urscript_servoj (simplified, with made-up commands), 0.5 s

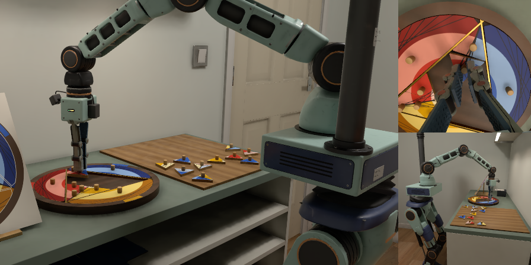R joints -35 59 -12 66 14 56 -12, 583 307 58, 0 1 -100, 55 -84 -1, 10. Torso joints 397. Base. Camera -410 918 410, 66 -72 -22, -73 -68 4
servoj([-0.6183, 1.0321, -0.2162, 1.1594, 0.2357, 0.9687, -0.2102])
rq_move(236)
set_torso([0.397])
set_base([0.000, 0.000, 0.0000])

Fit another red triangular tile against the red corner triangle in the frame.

servoj([-0.6250, 1.0230, -0.2315, 1.1663, 0.2494, 0.9725, -0.1464])
rq_move(243)
set_base([0.000, 0.000, 0.0001])
